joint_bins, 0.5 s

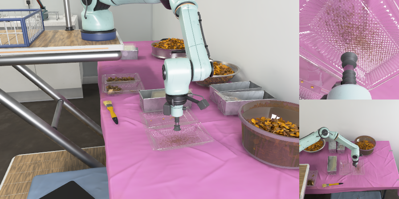R joints 45 81 -40 66 58 48 114, 486 -676 35, 4 -6 -100, -51 -86 3, 40. Camera 245 -1414 479, 18 90 -40, 98 -20 0

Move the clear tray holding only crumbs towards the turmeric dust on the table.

137 141 133 109 125 136 134 255
